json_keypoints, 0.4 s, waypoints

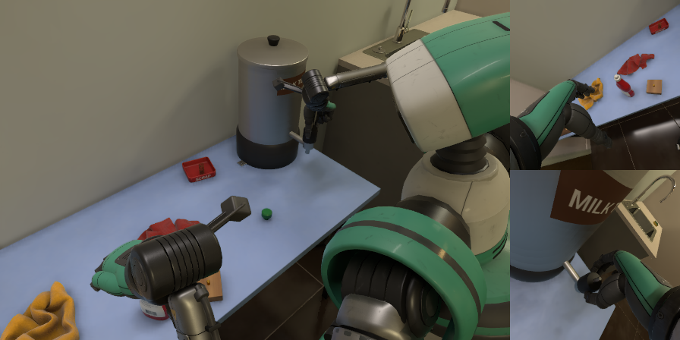R 504 -292 181, 0 0 -100, 28 -96 0, 39, tips 15 19 124, 23 74 125, 6 73 125, -10 40 66, -22 39 59. L 339 405 328, 0 0 -100, -100 0 0, 96, tips 15 12 123, 21 -106 124, 4 -106 125, -13 -107 122, -28 -104 102. Base. Camera 60 533 801, 47 -60 -65, -77 -64 3
{"right": {"points": [503.4, -292.1, 301.1, 495.4, -263.1, 181.2, 512.2, -320.2, 181.1], "thumb": [15.2, 18.8, 124.2], "index": [23.1, 73.8, 124.8], "middle": [5.9, 72.7, 124.6], "ring": [-9.6, 40.3, 66.2], "little": [-21.7, 38.7, 59.3]}, "left": {"points": [339.5, 405.2, 447.9, 281.4, 405.2, 328.0, 397.4, 405.0, 327.9], "thumb": [15.0, 12.0, 123.1], "index": [21.1, -105.7, 124.2], "middle": [4.0, -106.2, 125.3], "ring": [-12.5, -106.9, 121.5], "little": [-28.1, -104.4, 102.2]}, "base": [0.0, 0.0, 0.000]}

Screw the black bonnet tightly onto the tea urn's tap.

{"right": {"points": [503.4, -292.5, 301.2, 488.4, -260.5, 181.3, 518.9, -323.5, 181.1], "thumb": [15.2, 14.1, 124.2], "index": [24.1, 78.8, 124.8], "middle": [6.3, 78.3, 125.1], "ring": [-9.7, 40.4, 66.4], "little": [-21.4, 39.4, 58.6]}, "left": {"points": [339.7, 405.1, 448.1, 281.7, 405.2, 328.1, 397.7, 405.0, 328.1]}, "base": [0.1, -0.3, -0.001]}
